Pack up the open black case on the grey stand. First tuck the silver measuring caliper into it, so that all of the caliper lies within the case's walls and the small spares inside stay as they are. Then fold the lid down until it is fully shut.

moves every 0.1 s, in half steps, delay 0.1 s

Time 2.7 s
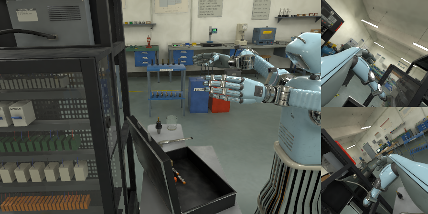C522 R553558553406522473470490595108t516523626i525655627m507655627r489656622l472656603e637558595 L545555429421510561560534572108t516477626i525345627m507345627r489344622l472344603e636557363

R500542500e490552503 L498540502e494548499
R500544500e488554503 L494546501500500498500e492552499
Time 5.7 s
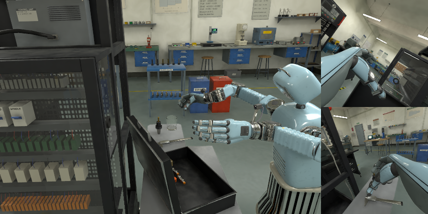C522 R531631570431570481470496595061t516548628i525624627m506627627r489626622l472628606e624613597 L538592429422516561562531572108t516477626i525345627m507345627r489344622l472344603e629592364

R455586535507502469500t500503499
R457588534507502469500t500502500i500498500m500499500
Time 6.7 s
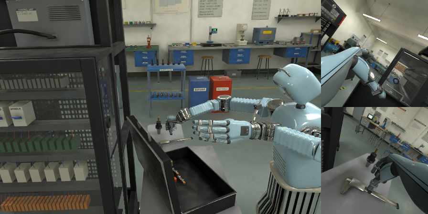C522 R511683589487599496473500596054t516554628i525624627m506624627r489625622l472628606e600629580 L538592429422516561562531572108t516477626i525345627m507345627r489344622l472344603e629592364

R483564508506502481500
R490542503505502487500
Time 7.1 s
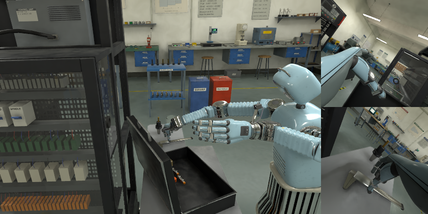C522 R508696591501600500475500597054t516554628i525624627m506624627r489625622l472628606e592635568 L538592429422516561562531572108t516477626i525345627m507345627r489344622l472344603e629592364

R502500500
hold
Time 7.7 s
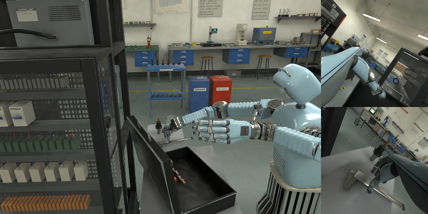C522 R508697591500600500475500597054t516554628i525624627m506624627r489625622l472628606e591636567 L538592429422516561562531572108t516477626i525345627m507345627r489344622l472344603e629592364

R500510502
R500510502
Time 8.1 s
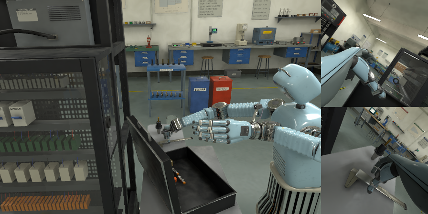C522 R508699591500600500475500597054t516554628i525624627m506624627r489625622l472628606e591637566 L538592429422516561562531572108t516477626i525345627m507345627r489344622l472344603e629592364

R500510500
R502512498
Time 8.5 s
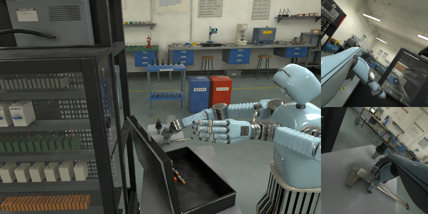C522 R507701591500600500475500597054t516554628i525624627m506624627r489625622l472628606e591638565 L538592429422516561562531572108t516477626i525345627m507345627r489344622l472344603e629592364

R500508500
R500510500
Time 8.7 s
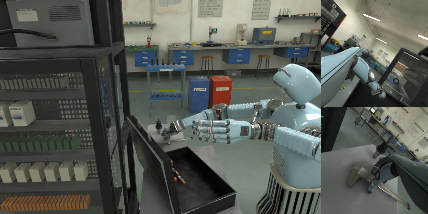C522 R507703591500600500475500597054t516554628i525624627m506624627r489625622l472628606e591639565 L538592429422516561562531572108t516477626i525345627m507345627r489344622l472344603e629592364

R500510500
R502512500
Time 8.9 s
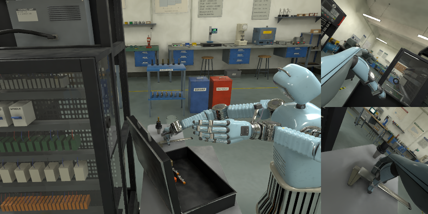C522 R507703591500600500475500597054t516554628i525624627m506624627r489625622l472628606e590639564 L538592429422516561562531572108t516477626i525345627m507345627r489344622l472344603e629592364

R500500500
Ri500501501
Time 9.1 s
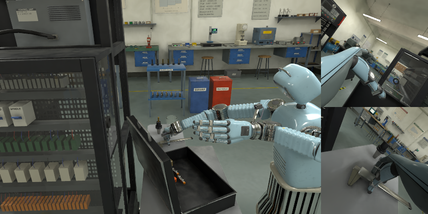C522 R507703591500600501475499597054t516554628i525624627m506624627r489625622l472628606e590639564 L538592429422516561562531572108t516477626i525345627m507345627r489344622l472344603e629592364

hold
hold
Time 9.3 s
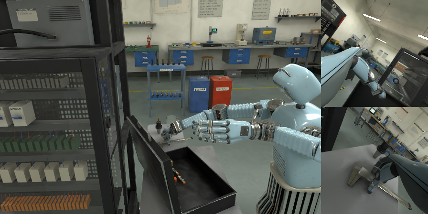C522 R507703591500600500475500597054t516554628i525624627m506624627r489625622l472628606e590639564 L538592429422516561562531572108t516477626i525345627m507345627r489344622l472344603e629592364

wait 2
Rt500505500i500495500m500495500r500495500l500495500
R502502500
Rm500495500r500495500l500495500
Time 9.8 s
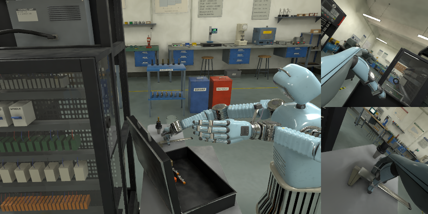C522 R507703591500600500475500597053t516554628i525624628m506624627r489624622l472627606e590639564 L538592429422516561562531572108t516477626i525345627m507345627r489344622l472344603e629592364

Rt500504499i500495500m500495500r500495500l500495500
Rt500504499i500495500m500495500r500495500l500495500
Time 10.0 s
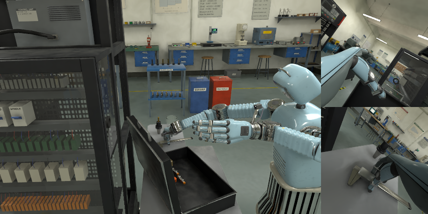C522 R507703591500600500475500597046t516557628i525620627m506620627r489621622l472623606e591639564 L538592429422516561562531572108t516477626i525345627m507345627r489344622l472344603e629592364

Rt500504499i500495500m500495500r500495500l500495500
Rt500505499i500495500m500495500r500495500l500495500
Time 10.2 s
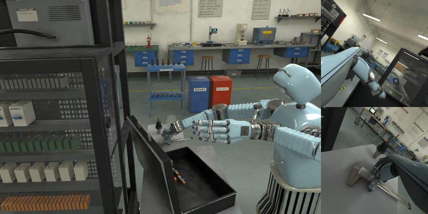C522 R507703591500600500475500597040t516560627i525618627m506617627r489617622l472620606e591639565 L538592429422516561562531572108t516477626i525345627m507345627r489344622l472344603e629592364

Rt500505499i500495500m500495500r500495500l500495500
Rt499500500i500495500m501500500r500495500l500495500
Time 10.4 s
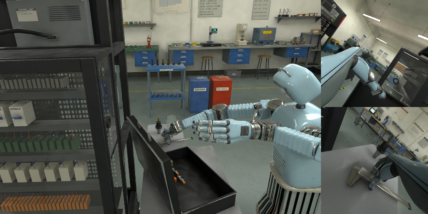C522 R507703591500600500475500597035t517563627i525616627m506614627r489615622l472617606e591639565 L538592429422516561562531572108t516477626i525345627m507345627r489344622l472344603e629592364

Rt500501500i500500501r500496500
Rt500506499i500496500m500498499
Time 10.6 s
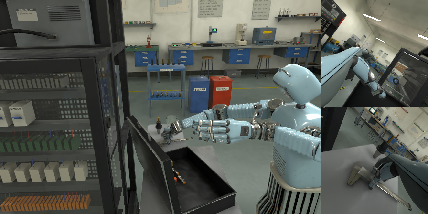C522 R507703591500600500475500597032t517565627i525614627m507614627r489611622l472614606e591639565 L538592429422516561562531572108t516477626i525345627m507345627r489344622l472344603e629592364

Rt501514498i499493499m499495499
Rt501517498i499490499m499493499
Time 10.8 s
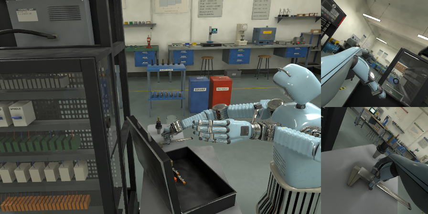C522 R507703591500600500475500597033t516565627i525614627m507614627r489609622l472612606e591639565 L538592429422516561562531572108t516477626i525345627m507345627r489344622l472344603e629592364

Rt501514498
R500498500t501514497i499488498m500491498r500498500l500498500
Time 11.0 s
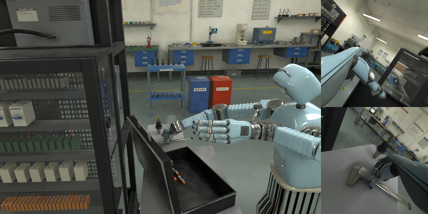C522 R507703591500600500475500597030t516568626i525614627m506614627r489609622l472612606e591639565 L538592429422516561562531572108t516477626i525345627m507345627r489344622l472344603e629592364

R500488500m500491498
R501472494500496500500
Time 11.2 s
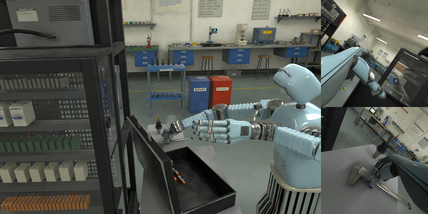C522 R507703591500600500475500597029t516568627i525614627m506614627r489609622l472612606e591639565 L538592429422516561562531572108t516477626i525345627m507345627r489344622l472344603e629592364

R506448475502490504500
R510432455505484510500
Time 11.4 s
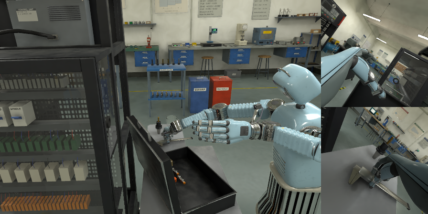C522 R508699590500600501473499596029t516568626i525614627m507614628r489607622l472610606e592636569 L538592429422516561562531572108t516477626i525345627m507345627r489344622l472344603e629592364

R512428439505480514500
R515430426508476517500
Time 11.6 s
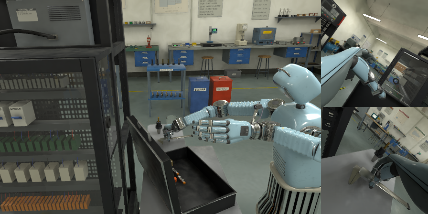C522 R508693586496600502468496595029t516568626i525614627m507614628r489607622l472610606e594634571 L538592429422516561562531572108t516477626i525345627m507345627r489344622l472344603e629592364

R518434418508474519500
R517440412508474519500
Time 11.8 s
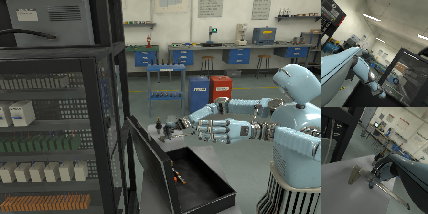C522 R510684575487599506458489590029t516568626i525614627m507614628r489607622l472610606e597629577 L538592429422516561562531572108t516477626i525345627m507345627r489344622l472344603e629592364

R517446408508474517500e501464506
R517452406508474515500e494452499
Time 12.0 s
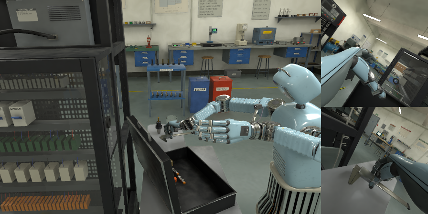C522 R511677566479597507450483585029t516568626i525614627m507614628r489607622l472610606e598626578 L538592429422516561562531572108t516477626i525345627m507345627r489344622l472344603e629592364

R519456404506474516500e487460487
R519462404505474514500e486462485
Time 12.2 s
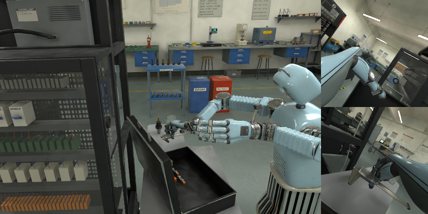C522 R513672555472596508443477579029t516568626i525614627m507614628r489607622l472610606e596621577 L538592429422516561562531572108t516477626i525345627m507345627r489344622l472344603e629592364

R518466402505472510500e479456474
R518470400505472506500e477460468
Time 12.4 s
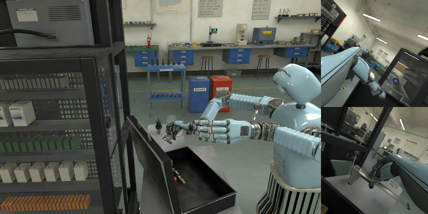C522 R514669547467594507438473574029t516568626i525614627m507614628r489607622l472610606e596619576 L538592429422516561562531572108t516477626i525345627m507345627r489344622l472344603e629592364

R516474400502474502500e476470464
R516478400502474498500e476464458
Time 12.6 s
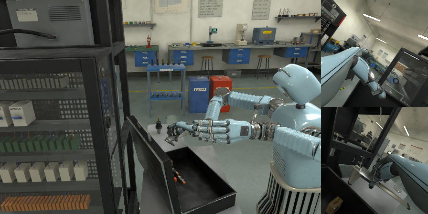C522 R517665533464593505430470564029t516568626i525614627m507614628r489607622l472610606e592613571 L538592429422516561562531572108t516477626i525345627m507345627r489344622l472344603e629592364

R518484400501474494500e475470454
R518488398503474490500e475482452
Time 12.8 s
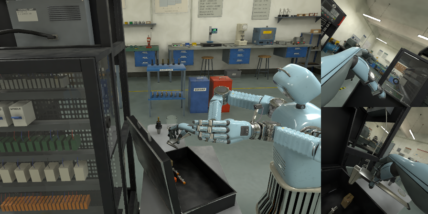C522 R518663525464593502425470559029t516568626i525614627m507614628r489607622l472610606e590611568 L538592429422516561562531572108t516477626i525345627m507345627r489344622l472344603e629592364

R518492398503474488500e477484454
R518498398502476484500e477488448
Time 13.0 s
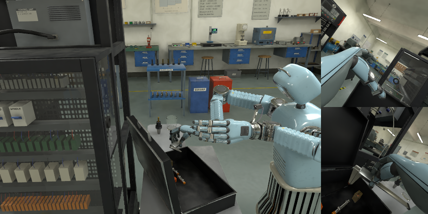C522 R520662513467595500419472551029t516568626i525614627m507614628r489607622l472610606e587609563 L538592429422516561562531572108t516477626i525345627m507345627r489344622l472344603e628592364

R520504400504478482500
R520510400504478480500
